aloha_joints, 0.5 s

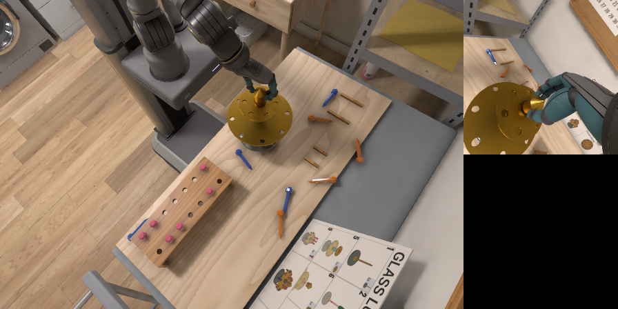R joints 22 -6 12 109 23 45 -37, 471 -6 239, -1 0 -100, 96 27 -1, 26, tips 13 20 104, 20 58 105, 5 59 105. Torso joints 524. Base. Camera 707 -325 804, -30 24 -92, 76 64 -8
[0.377, -0.099, 0.212, 1.908, 0.400, 0.784, -0.639, 0.32, 0.013, 0.020, 0.104, 0.020, 0.058, 0.105, 0.005, 0.059, 0.105, 0.524, 0.000, 0.000, 0.000]

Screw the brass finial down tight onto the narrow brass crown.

[0.619, -0.041, 0.782, 1.841, -0.577, 1.027, 1.197, 0.14, 0.014, 0.029, 0.102, 0.019, 0.053, 0.104, 0.005, 0.053, 0.104, 0.525, 0.000, 0.000, 0.000]
